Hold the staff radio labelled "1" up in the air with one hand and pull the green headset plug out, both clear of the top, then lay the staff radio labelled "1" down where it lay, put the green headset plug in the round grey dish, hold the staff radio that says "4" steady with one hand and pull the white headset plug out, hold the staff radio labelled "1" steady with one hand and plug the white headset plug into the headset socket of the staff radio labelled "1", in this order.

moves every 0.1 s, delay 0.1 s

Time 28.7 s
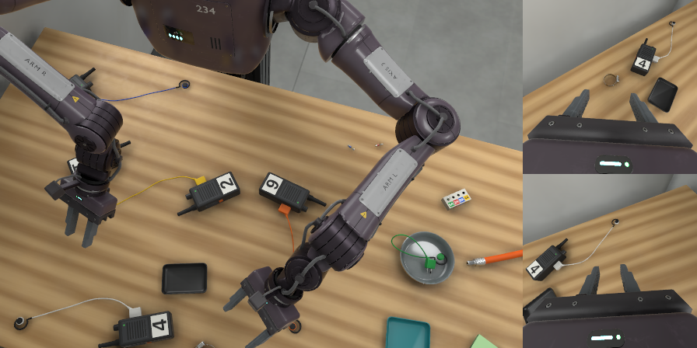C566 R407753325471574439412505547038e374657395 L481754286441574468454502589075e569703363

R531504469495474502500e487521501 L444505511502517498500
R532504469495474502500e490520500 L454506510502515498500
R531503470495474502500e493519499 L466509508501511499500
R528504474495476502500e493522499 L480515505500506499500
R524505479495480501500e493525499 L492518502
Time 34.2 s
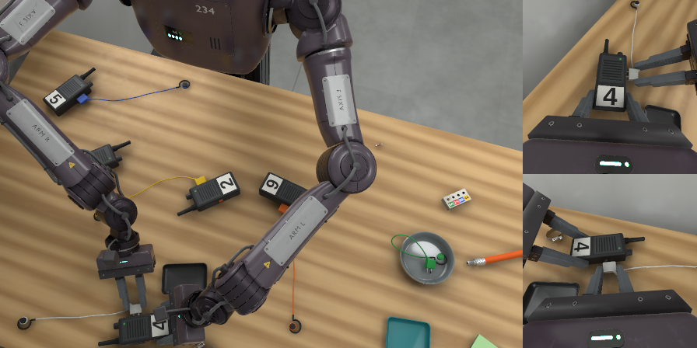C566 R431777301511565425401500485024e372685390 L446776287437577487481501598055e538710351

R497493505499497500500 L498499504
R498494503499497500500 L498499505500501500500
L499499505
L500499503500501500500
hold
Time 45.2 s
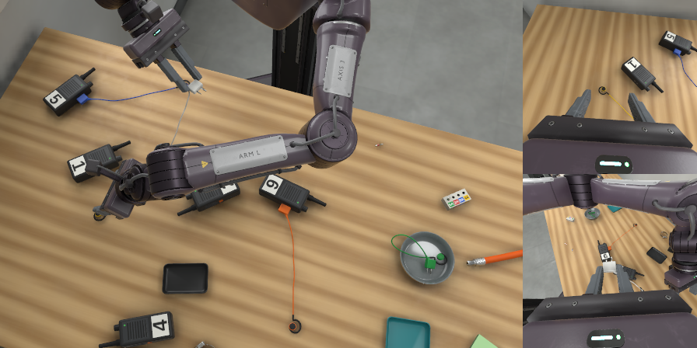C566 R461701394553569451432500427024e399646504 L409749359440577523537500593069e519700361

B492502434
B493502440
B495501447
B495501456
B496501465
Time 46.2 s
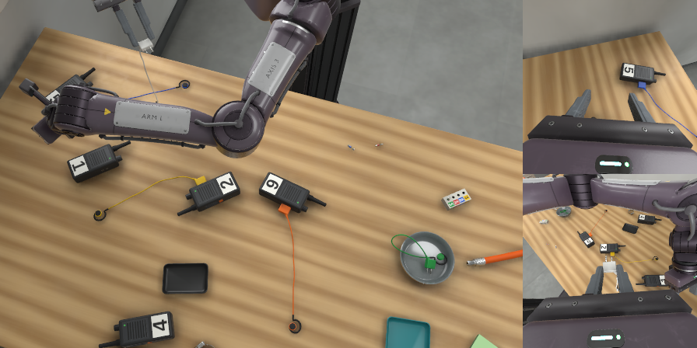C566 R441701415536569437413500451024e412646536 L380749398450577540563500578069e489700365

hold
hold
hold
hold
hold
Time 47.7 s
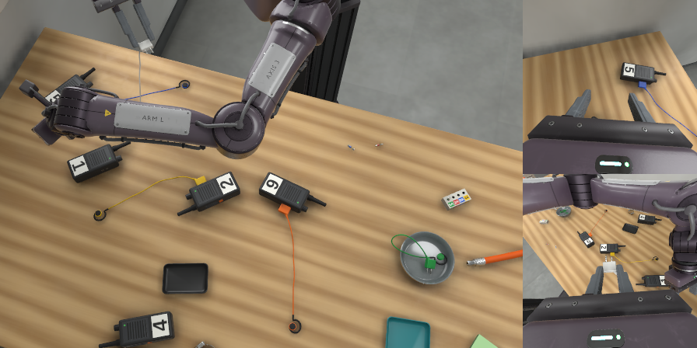C566 R441701415536569437413500451024e412646536 L380749398450577540562500578069e489700365

R502531502 L503502495499490493500
R502543502 L503503492499485490500
R500547501500502500500 L505505490499481488500
R496545500500505500500e492518491 L506505489498479486500
R488537498499510500500 L506505489498479485500
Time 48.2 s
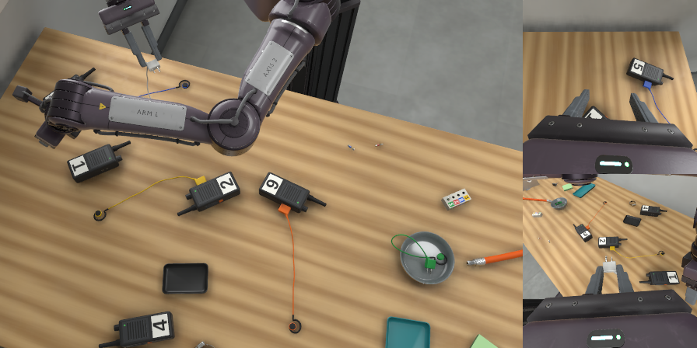C566 R441723415534569437412501453024e407655532 L382751393455586526539492592075e485698367

R478529496499515500500 L506505490498479485500e479486512
R469526495498521500500 L507505490498479486500e478482512
R464525494498525501500 L507504489498479486500e477478514
R461526493498526501500 L508504489498478485500e476476518
R461526493498526500500 L508504489498478485500e472478523
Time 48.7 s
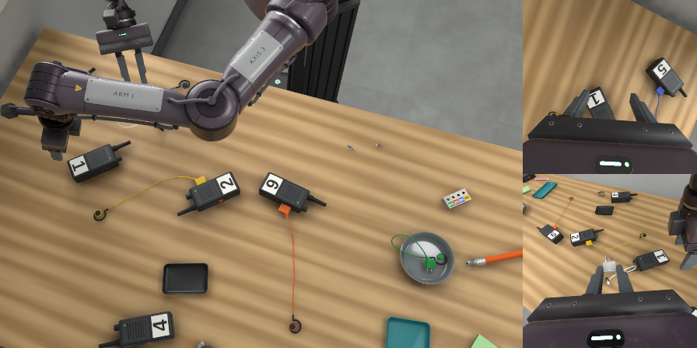C566 R425739411509568427401499487024e404664530 L385755386475596509496490599075e474688373

R460526494498526500500e496512494 L508505490498479486500e472481528
R462525494498526500500e497519484 L507504492498481487500e472481532
R467523494498523501500e498522484 L506506493498485489500e474486531
R473520495498518501500e499519484 L506509495498488492500e480495528
R481517495499512500500 L504513498499493496500e487502520
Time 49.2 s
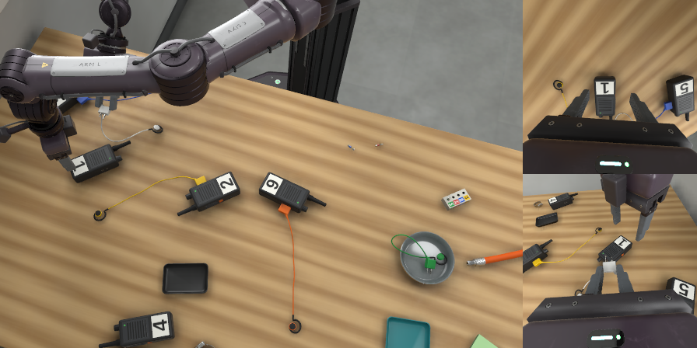C566 R405754407476565428405500532024e403674523 L388758381497600501460498592075e462679387

R489515494500507500500 L503517500e491506513
R495512495e501510490 L503516500500500499500e494507509
R498508496 L503511501e495505508
R500505499 L502505502499500500500
R500498499499500500500 L501498502
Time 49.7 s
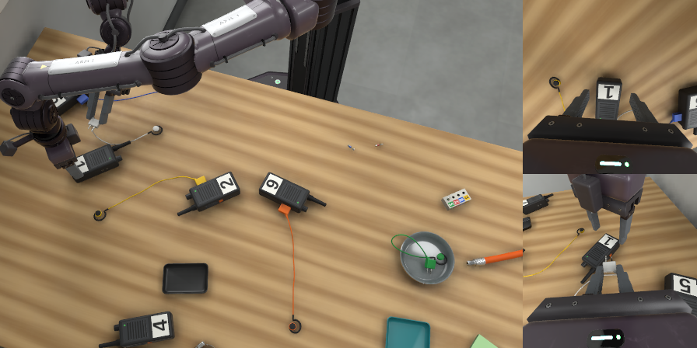C566 R400761404469565430409500541024e403679518 L389766380500600500456500590075e461681389

hold
hold
hold
hold
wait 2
L503499501
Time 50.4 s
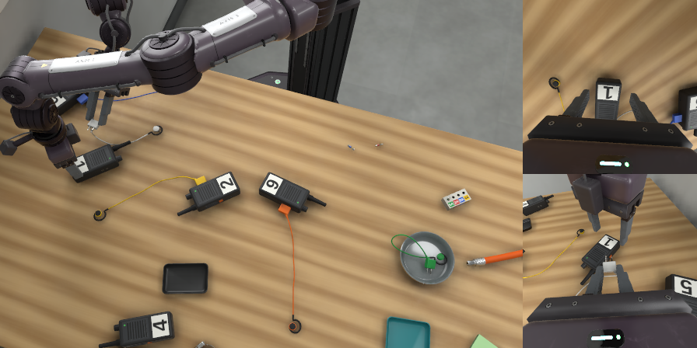C566 R400761404469564430409500540024e403679518 L389766380500600500456500590075e461681389

L504499501
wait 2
R501499501
hold
L502502502
L502506501
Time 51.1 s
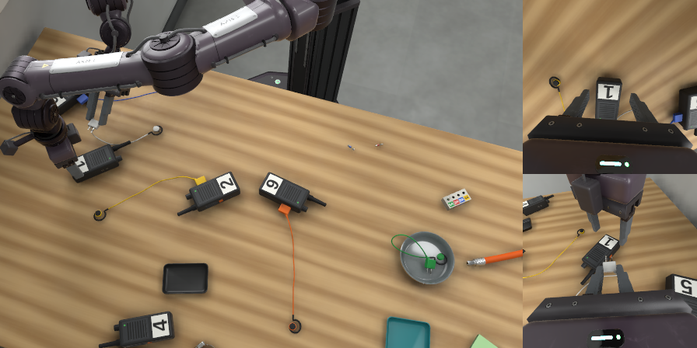C566 R400761404469564430409500540024e403679518 L389766380500600500456500590075e461681389

L502512500
L502519500e494510508
L502522500e493511508
L502519500
L502512500
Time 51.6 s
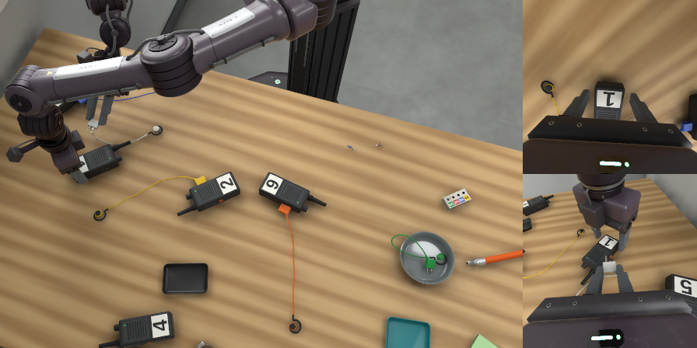C566 R400761404469565430409500540024e403679518 L389775380500600500456500590075e460685390

L501504500
L502501501500500500460
L503499501500500500460
L503499501500500500460
hold
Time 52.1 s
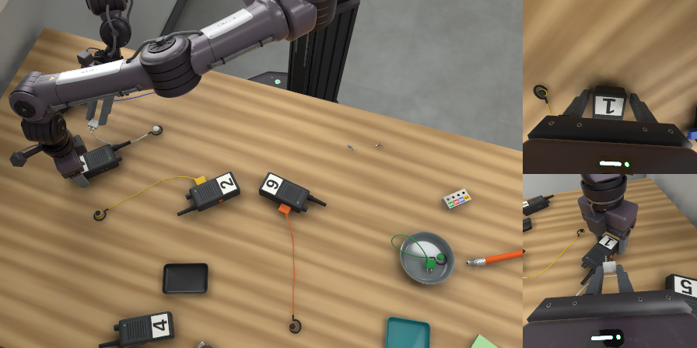C566 R400761404469564430409500540024e403679518 L389778380500600500456500590075e460686391

hold
L502499501500500500460
L502499501500500500490
L503499502500500500490
L503497502500500500490
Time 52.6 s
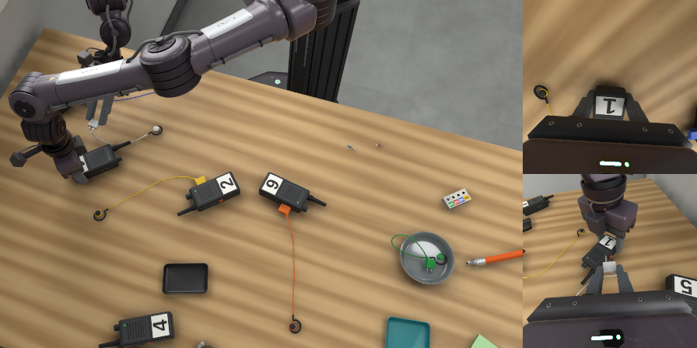C566 R400761404469564430409500540024e403679518 L389778380500600500456500590055e460686391

L502494501
L503492501500498500500
L504492502500494500500
L506493501500488500500
L508495501500482500500
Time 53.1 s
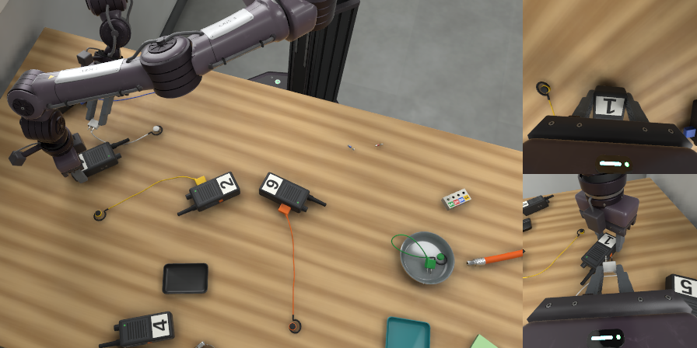C566 R400761404469564430409500540024e403679518 L389775380500600500450500587055e461685389

L508498501500477500500
L509499501500475500500e503500495
L509499501500474500500e504496496
L508498501500474500500e502497497
L509498501500474499500e501500499
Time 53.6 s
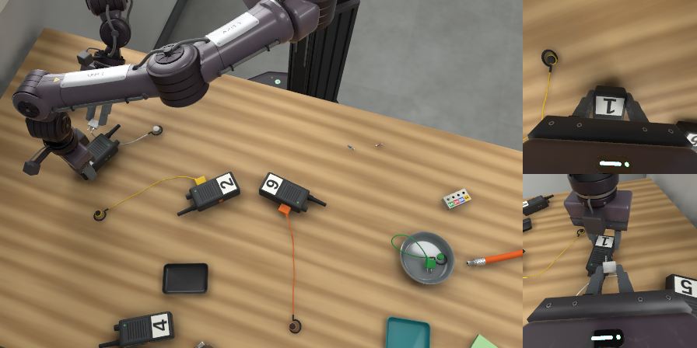C566 R400761404469564430409500540024e403679518 L393775380500600500417500555055e465683384

L508499502501475499500e501500497
Re500500498 L508499502500474500500e503500497
L508498501500474500500e502501496
Re500497497 L508498501501474500500e502498497
L509500501500474500500e503502497
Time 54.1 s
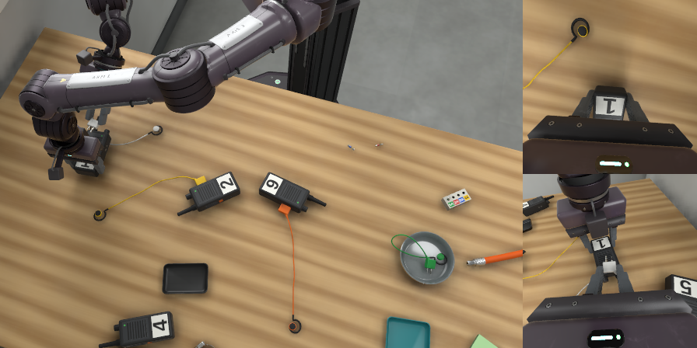C566 R400761404469565430409500540024e404679518 L396774380500600500400500508055e468682380

L507498501500474500500e502503496
L508499501500474500500e502499497
L508499502500474500500
Re500501498 L507498502500474500500e502500498
L508499501500474500500e502498498
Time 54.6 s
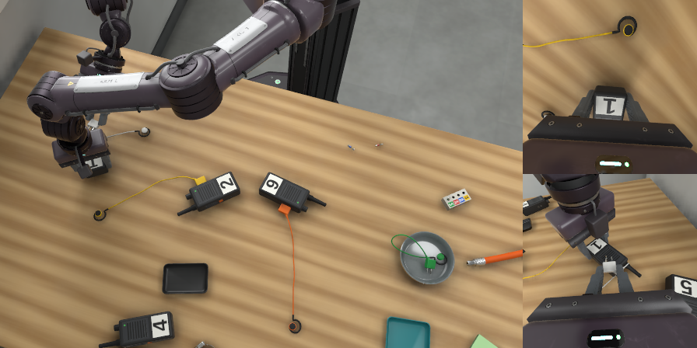C566 R400761404469564430409500541024e404678518 L400775380500600500409500459055e471682376

Re500504501 L507498501500474500500e501499499
L507498501500474500500e502499497
L508499501500474500500e502498498
R501500501 L507498501501475500500e502499498
R501502501 L507499501501477500500e502501498
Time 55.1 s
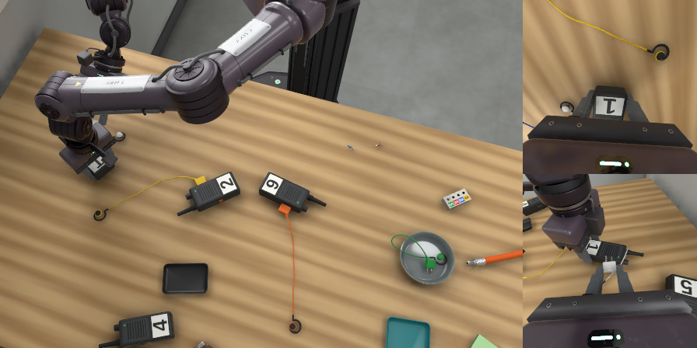C566 R400761404469564430409500540024e403679518 L404775380500600500440500420055e474680374

R501508500 L506502501500483500500e501502499
R501515500 L503505501500490500500e497502503
R500517500 L501506501500495500500e496502503
R499513500 L501504501
R501509501 L501502502
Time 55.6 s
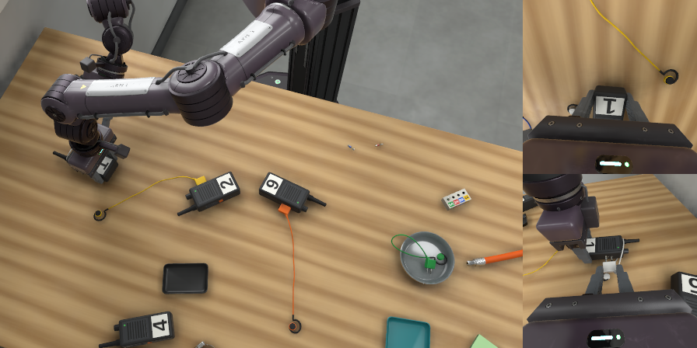C566 R400767403469565430409500541024e404683516 L405777380500600500460500409055e475681373

R501503500
hold
hold
hold
R500500501502501499500
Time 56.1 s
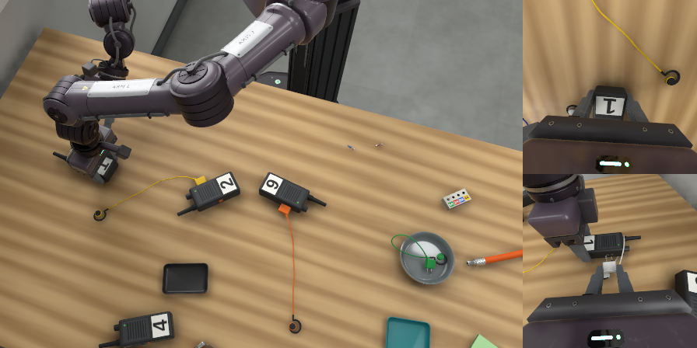C566 R400769403469564430409500540024e404684516 L405777380499600501460500408055e475681373

R499501499504501498500
R498503497506500497500
R497505496507500497500
R498506496507500497500
R499507497505500498500
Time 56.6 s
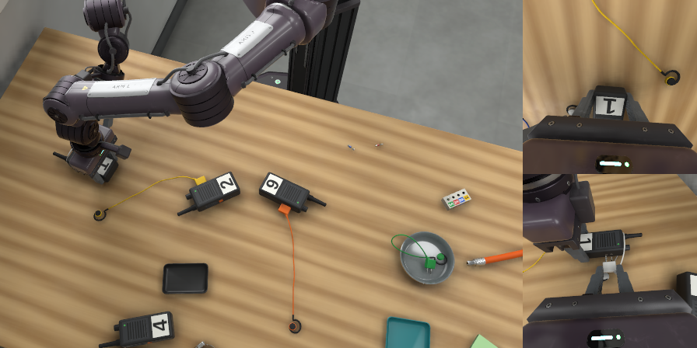C566 R399772401472573438409500541024e405684510 L405777380499600501460500408055e475681373

R499507499
R500506500
hold
hold
hold
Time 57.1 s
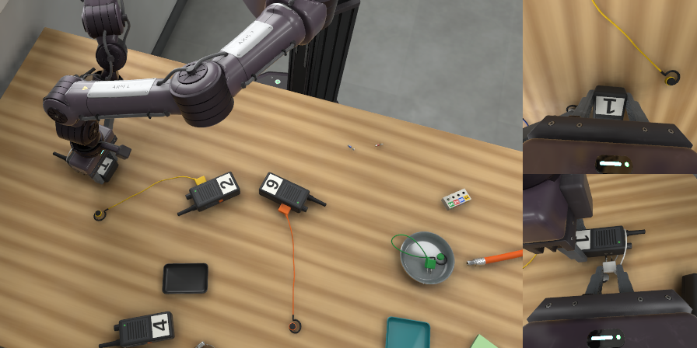C566 R398774400473575439409500541024e406685508 L405777380499600501460500408055e475681373

hold
hold
R499499502
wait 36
R501500500
R500500499
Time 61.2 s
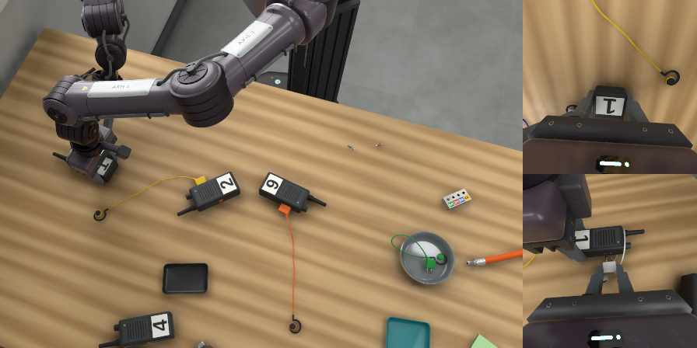C566 R398774400473575439409500541024e406685508 L405777380499600500460500408055e475681373

R499499498
R499499497
R498499496
R498499496
R499499497
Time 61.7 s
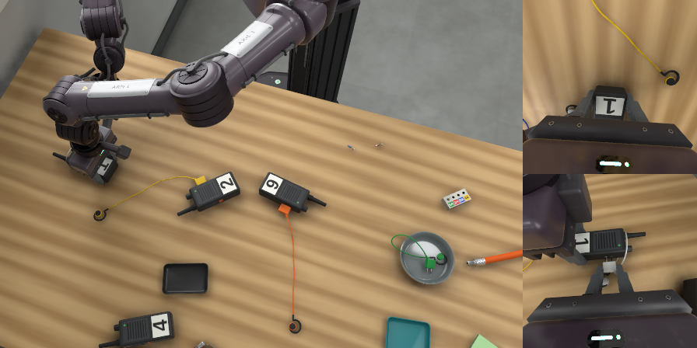C566 R397775398473575439409500541024e406686507 L405777380499600500460500408055e475681373

hold
hold
R499499500
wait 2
R499499499 L502500503
R498498498499499500500 L502500505
R497497497 L503501507500502499500
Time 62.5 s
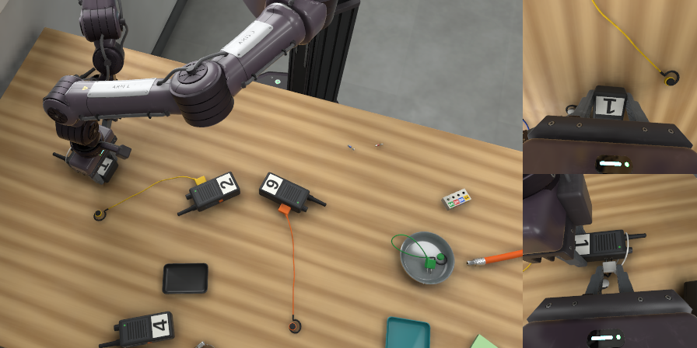C566 R397775397473575439409500540024e407686506 L405777380499600500461500408055e475681373

R496496496498499501500 L504501508501504499500
R495495494498499501500 L504501510502505498500
R494494493 L505501512
R494493492497500501500 L506502514502506498500
R493492491496500502500 L506502515502507498500
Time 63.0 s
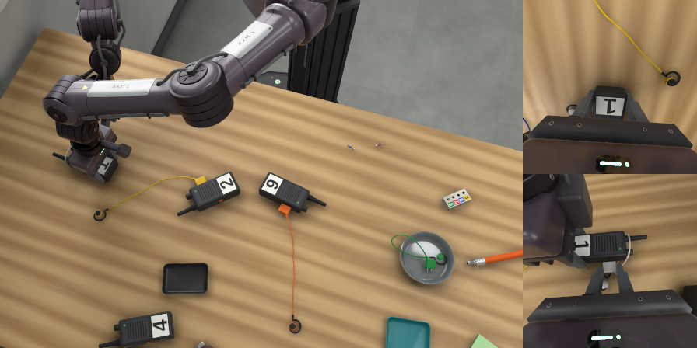C566 R397775397475576440407500538024e407685506 L405777380500600500461500408055e475681373

R493492490 L506502516
R494492490496500501500 L506502513502507498500
hold
R495492491 L505502512
R496493493496502501500 L504502509501506499500
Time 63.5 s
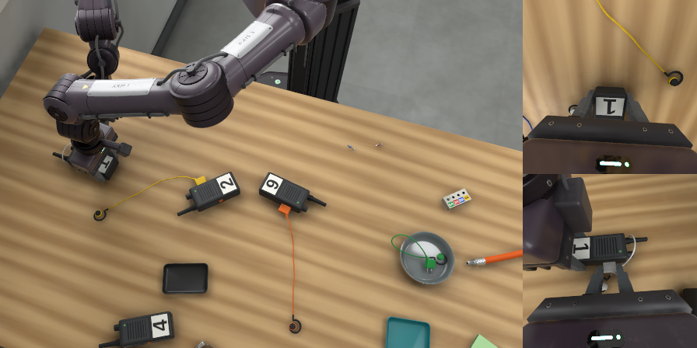C566 R396775397476576439407500537024e407685506 L406777381500600501460501408055e475681373

R498495495 L503501506500504499500
R500496497497503501500 L502501502500503499500
R501498499498503500500 L500500499500501500500
R502499500499502500500 L500500497499499500500
R503499502 L500500497
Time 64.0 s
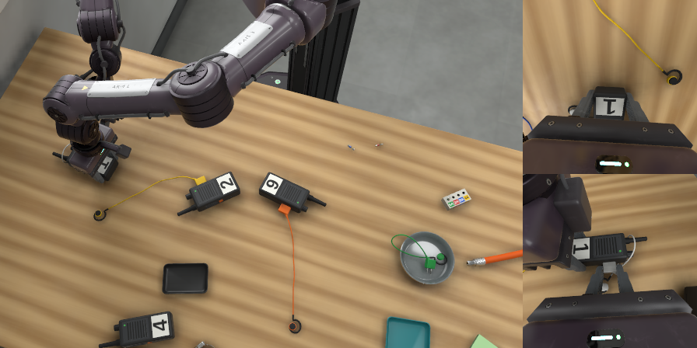C566 R396775396473575439408500540024e407686505 L405777380500600501459501409055e475681373

hold
R503499503500500499500 L500499498
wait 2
R502499503 L500499499
R502499502500500500514 L501499500
hold
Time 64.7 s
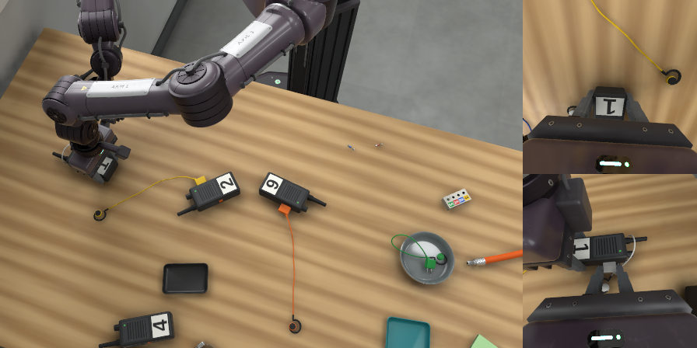C566 R396775396473575439409500541024e407686505 L405778380500600501459501409055e475681373

hold
hold
hold
hold
R500498502
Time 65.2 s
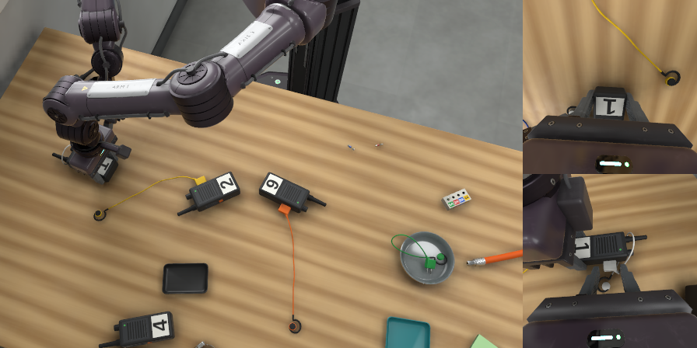C566 R397775396473575439409500541038e407686505 L405778380500600500460500409055e475681373

R501496504
R502494505
R504489509499500500500
R506484512
R506479513498500501500
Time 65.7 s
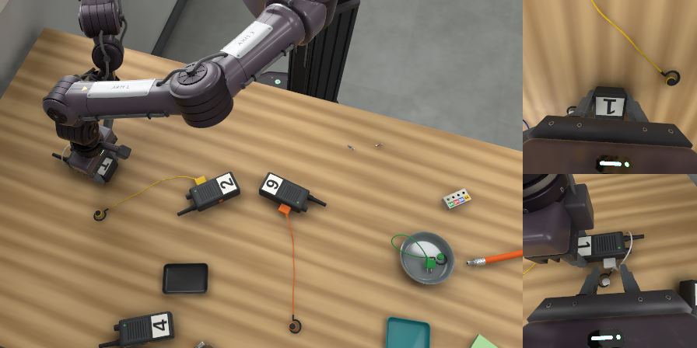C566 R398770400473574439409500541038e406683509 L405778380500600500460500409055e475681373

R506476513496500502500e496486516
R505472513494500502500
R505469512494500503500 L500497502
R505473510494500503500 L500494502500501500500
R504479508495500502500 L500490501500503500500
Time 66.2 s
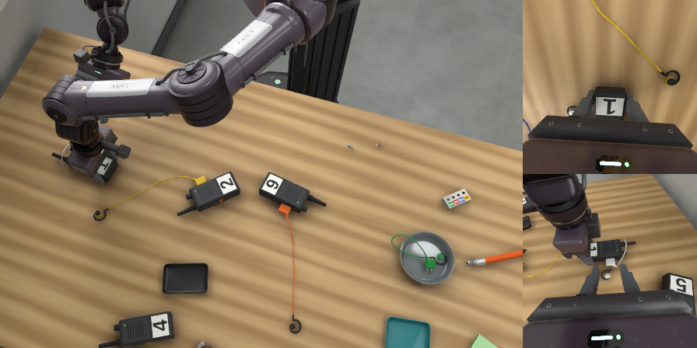C566 R401755406469566432409500541038e403676520 L405777380500600500459500409055e475681373

R503488505 L499492501500509500500
R502494502 L497495501500515500500
L496497501500521500500
R500499501499500500500 L495498500499524501500
L495499501500525501500
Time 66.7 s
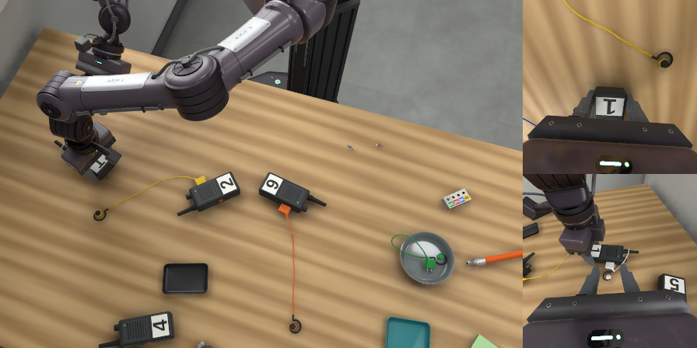C566 R401752407469565430409500541038e403675523 L403775380500600500433500426055e473678375

L494498502500526500500
L494498501500526500500
L494498501500526501500e490494512
L495498501500526501500
L495498501500526501500
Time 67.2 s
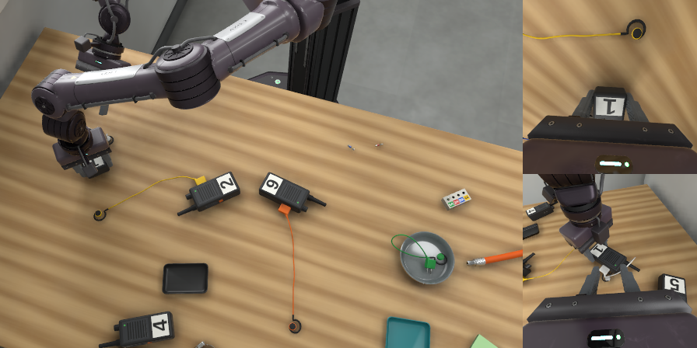C566 R401752407469564430409500541038e403675523 L399775380500600500405500468055e469675380

L495498500500525500500e492505508
L495499501500525500500
L495500501500526500500
L495499501500526500500e492505509
L495497501500526501500e493507509
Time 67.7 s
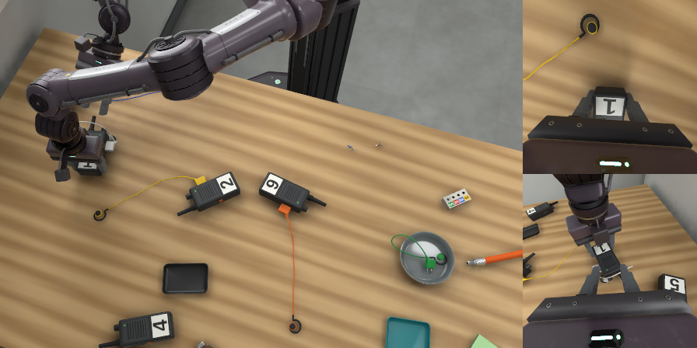C566 R401752407469564430409501541038e403675523 L396775380500600500402500518055e466676383

Re500499497 L495498501500526501500e493508510
L494498501500526500500e490506512
L495499501500526500500e491506511
L496499501500526500500e492507510
L495498501500525500500e491507510
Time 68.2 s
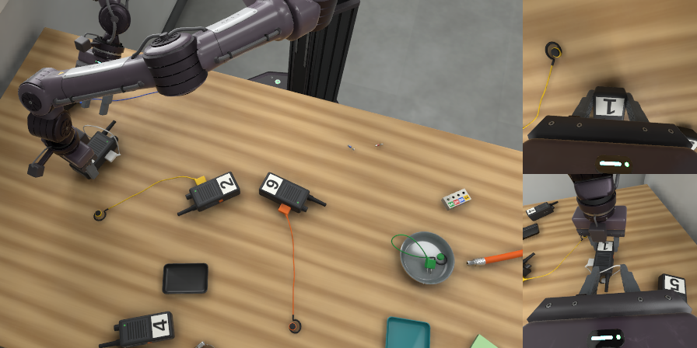C566 R401752407469564430409501541038e403674522 L392775380500600500423500564055e463678387

R501499501 L496499501500525500500e491507511
L496499501500525500500
L497500501500520500500
L498502501500513500500e493510510
L500505501500507500500
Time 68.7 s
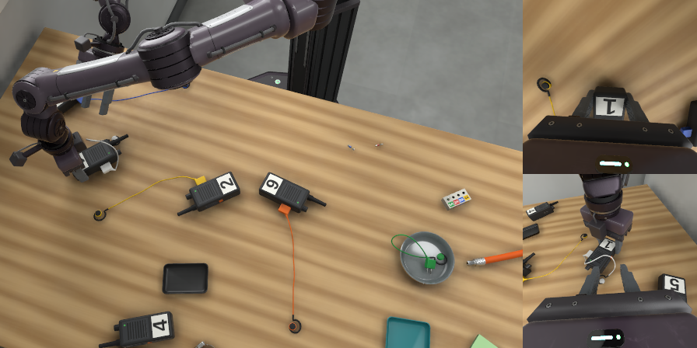C566 R401752407469564430409500541038e403675522 L389775380500600500454500589055e460680391

L502507501500503500512
L502504500
hold
hold
hold
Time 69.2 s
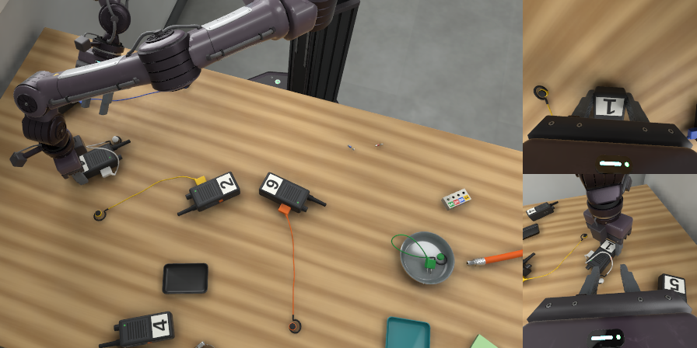C566 R401752407469564430409500541038e403675523 L389778380500600500456500590067e460682391

hold
hold
hold
hold
hold
